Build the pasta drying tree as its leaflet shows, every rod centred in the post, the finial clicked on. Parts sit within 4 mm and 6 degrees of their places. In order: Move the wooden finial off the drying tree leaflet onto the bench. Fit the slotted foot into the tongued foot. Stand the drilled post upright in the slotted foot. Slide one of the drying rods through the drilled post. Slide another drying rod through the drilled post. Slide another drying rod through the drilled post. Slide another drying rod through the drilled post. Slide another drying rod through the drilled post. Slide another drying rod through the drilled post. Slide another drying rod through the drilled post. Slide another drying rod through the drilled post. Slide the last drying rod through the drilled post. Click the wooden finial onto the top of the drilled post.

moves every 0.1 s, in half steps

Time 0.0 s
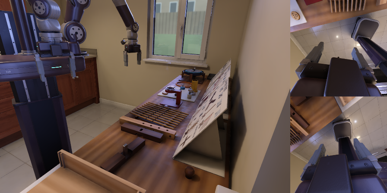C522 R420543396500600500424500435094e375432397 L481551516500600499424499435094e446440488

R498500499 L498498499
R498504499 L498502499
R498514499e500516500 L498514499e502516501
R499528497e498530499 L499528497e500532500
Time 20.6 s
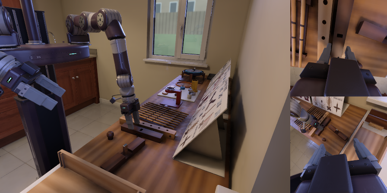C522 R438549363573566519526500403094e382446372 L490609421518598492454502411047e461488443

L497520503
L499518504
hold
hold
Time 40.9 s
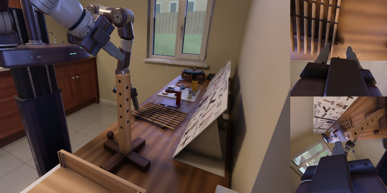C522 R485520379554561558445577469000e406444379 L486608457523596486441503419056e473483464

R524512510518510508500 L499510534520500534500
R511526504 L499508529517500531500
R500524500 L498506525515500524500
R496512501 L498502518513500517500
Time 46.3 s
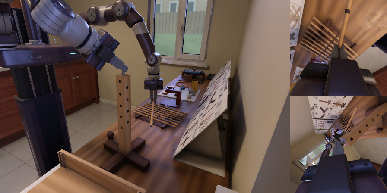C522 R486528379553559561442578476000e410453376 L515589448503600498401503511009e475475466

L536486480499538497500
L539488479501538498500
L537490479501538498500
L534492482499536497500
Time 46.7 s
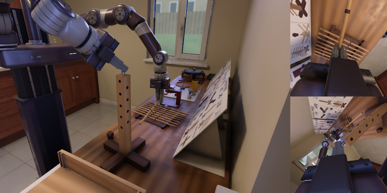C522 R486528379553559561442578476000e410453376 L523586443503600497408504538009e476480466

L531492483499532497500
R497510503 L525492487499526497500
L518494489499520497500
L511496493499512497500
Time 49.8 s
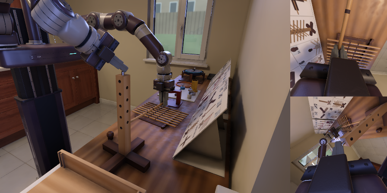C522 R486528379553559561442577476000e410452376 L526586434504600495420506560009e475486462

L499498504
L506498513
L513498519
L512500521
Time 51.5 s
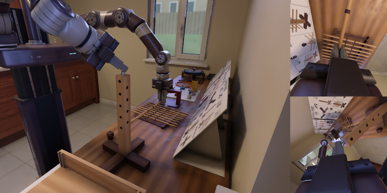C522 R486528379553559561442578476000e410453376 L525586440504600497416504554009e476483464

hold
L493494489498502499500
L488492479496502499500
L489492484498502499500
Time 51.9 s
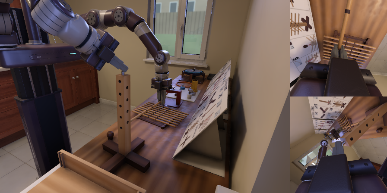C522 R486528379553559561442578476000e410452376 L524585437504600496417506555009e475482463

hold
hold
L500500500
hold
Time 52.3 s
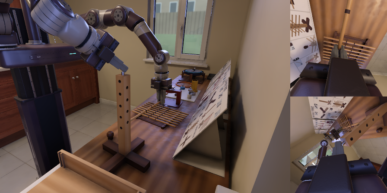C522 R486528379553559561442578476000e410453376 L523585437504600496417506555009e475481463

L502500494498502499500
L501502490496504499500
L496502486
L492500487
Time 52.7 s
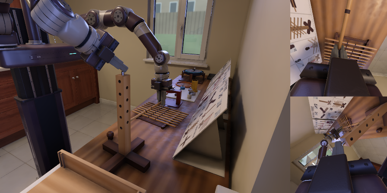C522 R486528379553559561442578476000e410452376 L524586436505600494418507557009e475482462

L489500488
hold
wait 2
L499498502
L504498512
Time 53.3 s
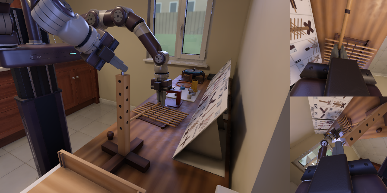C522 R486528379553559561442578476000e410452376 L524586435504600494418507557009e475482463

L510498520
L512498521
L508500513
hold
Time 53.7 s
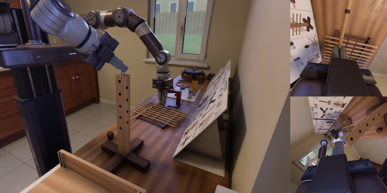C522 R486528379553559561442578476000e410452376 L526586438504600494418507557009e476483464

hold
hold
L492500504502496501500
L487504508502492501500
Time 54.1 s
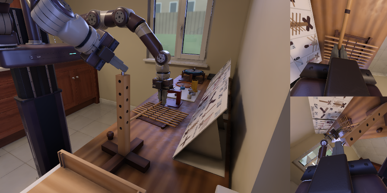C522 R486528379553559561442578476000e410452376 L525586439504600495417507556009e476482464

L484504509501490503500
L487504508501492503500
L492502506
hold
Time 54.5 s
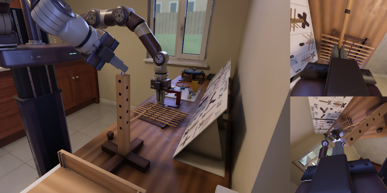C522 R486528379553559561442578476000e410452376 L523587441504600496414505552009e475481464

hold
hold
L494500487498502499500
L488500479496502499500
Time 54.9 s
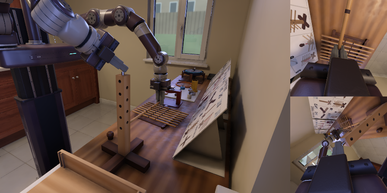C522 R486528379553559561442578476000e410452376 L522587439504600495415506552009e475481464

L489500482
hold
hold
hold
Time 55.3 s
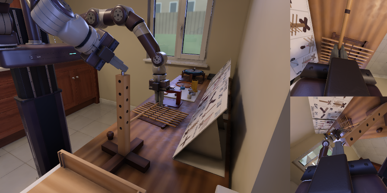C522 R486528379553559561442578476000e410452376 L521587437504600494415506552009e475481463

hold
hold
L499500496498502499500
L499502491496502499500
L494502487
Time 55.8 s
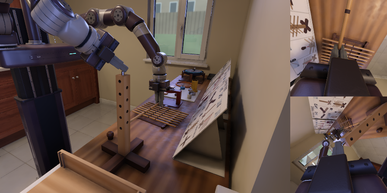C522 R486528379553559561442578476000e410452376 L521588436505600493415508553009e475481463

L490502486
L490500486
hold
hold
L492500493500500500500
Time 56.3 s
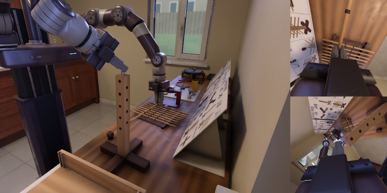C522 R486528379553559561442577476000e410452376 L521588436505600493416508553009e474481462

hold
hold
L499498502
L504498512
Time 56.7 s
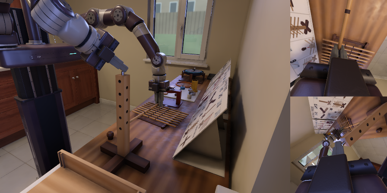C522 R486528379553559561442578476000e410452376 L521588436505600493416508553009e474481462

L510498520
L511500523
L508500515
hold
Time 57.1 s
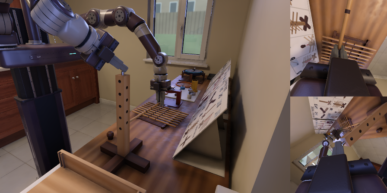C522 R486528379553559561442578476000e410452376 L523588439505600492416508553009e475482465

hold
hold
L492496504502498501500
L487494506504494501500
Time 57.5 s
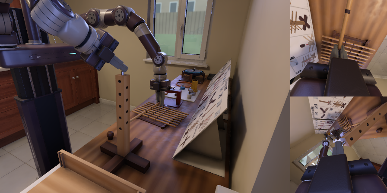C522 R486528379553559561442578476000e410452376 L522588440505600493415507552009e475481465

L485494508506492502500
L487496508505494504500
L492498506
hold
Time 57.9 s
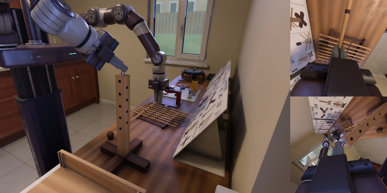C522 R486528379553559561442578476000e410452376 L520587441503600496413505549009e475479464

L498498499500498500500
hold
hold
L496496494498502499500
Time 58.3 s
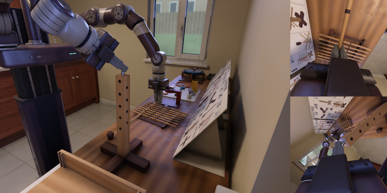C522 R486528379553559561442578476000e410452376 L520587441503600496413505549009e475479464

L492494487
L491492484498502499500
L492492487
L494494492
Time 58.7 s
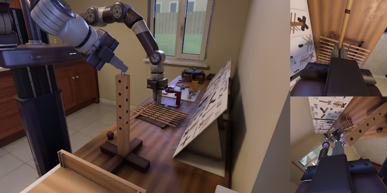C522 R486528379553559561442578476000e410452376 L518586438504600495413506550009e474478463

hold
L500500500
hold
hold
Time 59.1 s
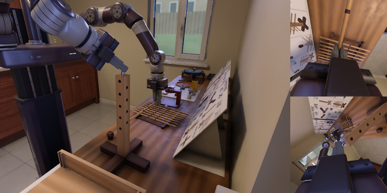C522 R486528379553559561442578476000e410452376 L519586438504600495413506550009e474478462

L499500496498502499500
L501502490496502499500
L499502485
R498512506499500502500 L491500482
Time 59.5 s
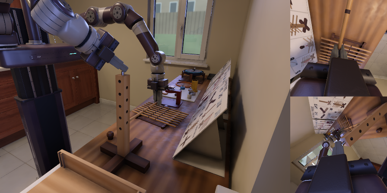C522 R486528379553559561442578476000e410452376 L519586436504600494414507551009e474478462

L489500484500500500500
R498512506
L493498489
hold
L494498492
L498498499
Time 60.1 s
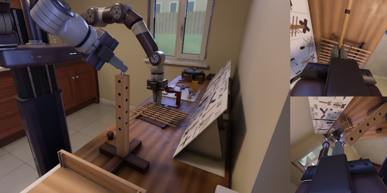C522 R486528379554559560442577476000e410452376 L519586436504600494414507551009e473478461

L504498508
L508498515
L508500520
L506500515
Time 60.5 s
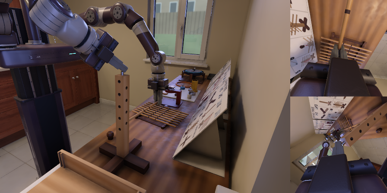C522 R486528379554559560442578476000e410452376 L520586438504600494414507551009e474479463

hold
hold
hold
R497512503 L497498501503498499500
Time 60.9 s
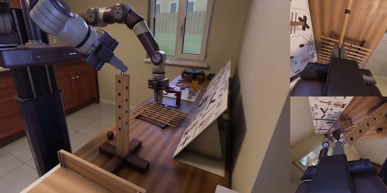C522 R486528379554559560442578476000e410452376 L520586439504600494414507551009e474479464

R494512498 L496496505505496497500
R491512495 L494494504507496498500
R491512495 L494494504506496500500
R490512492 L495496503504496499500
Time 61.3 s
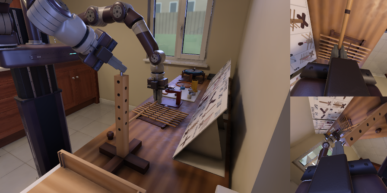C522 R485528378554559561442578476000e409453375 L519586440505600498413506548009e474477463

R490512492
R493510496
R496510501
L500498500
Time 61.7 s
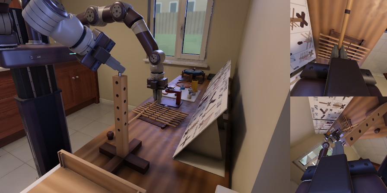C522 R484528376554558561442578476000e409453374 L519585440506600499412505548009e473477462

hold
hold
L500502500499502502500
L501502498499504504500
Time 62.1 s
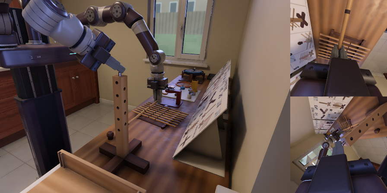C522 R484528376554559561442578476000e409453374 L519586440505600499413505548009e474477462

hold
hold
L497500501
hold
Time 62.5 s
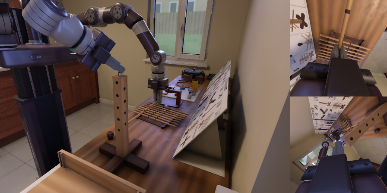C522 R484528376554559561442578476000e409453374 L520586439504600498413504549009e474478462

L498500499
L493498489
L490498480
L491498482
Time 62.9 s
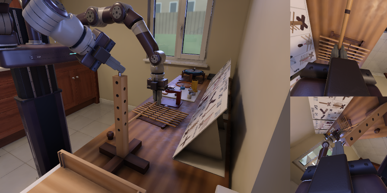C522 R484528376554559561442578476000e409453374 L518586437504600498413504549009e473478461

hold
hold
hold
hold
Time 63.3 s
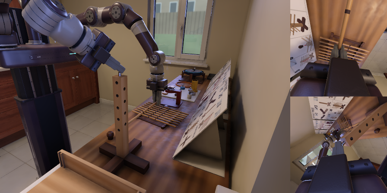C522 R484528376554559561442578476000e409453374 L518586436504600498413504549009e473479461

hold
L496498494
L493498489
L492498487
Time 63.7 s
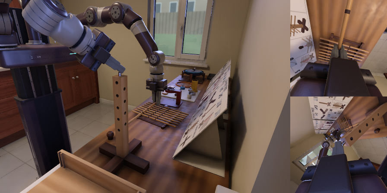C522 R484528376554559561442578476000e409453374 L517586435504600499413504549009e472478460

L491498489
L494498494
hold
hold
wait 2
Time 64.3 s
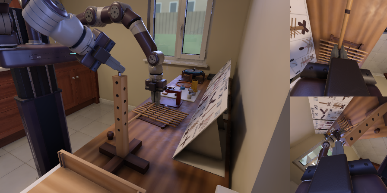C522 R484528376554559561442578476000e409453374 L517586434504600498413504549009e472478459

L489498484
L479498463
L474498453
L470500450
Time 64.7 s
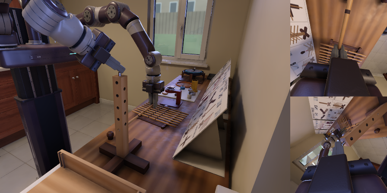C522 R484528376554559561442578476000e409453374 L513586426504600499413504549009e470479455

L470498450
L470498450
L472498451
L470498450
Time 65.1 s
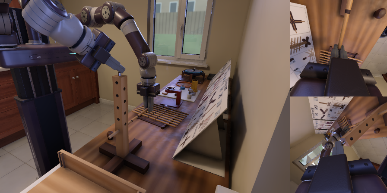C522 R484528376554559561442578476000e409453374 L507586416504600499413504549009e465480449

L470498450
L470500450
L472500451
L472498453
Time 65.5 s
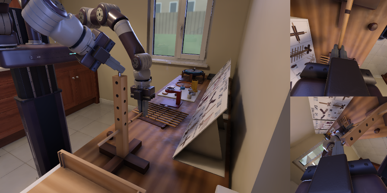C522 R484528376554559561442578476000e409453374 L501586405504600499413504549009e461482443

L474498458
L480498466498500499500
L489498482
L496500494
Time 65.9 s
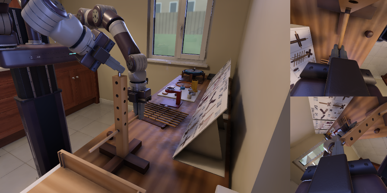C522 R484528376554559561442578476000e409453374 L497586399504600499413505549009e458484440

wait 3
L499498502
hold
L501498503
hold
hold
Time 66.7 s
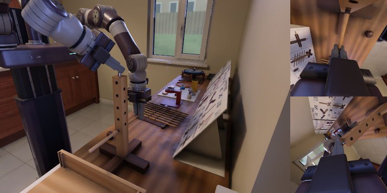C522 R484528376554559561442578476000e409453374 L497586399504600498413505550009e458485440

hold
L499498502500500500510
L499498502500500500507
hold
L499500502
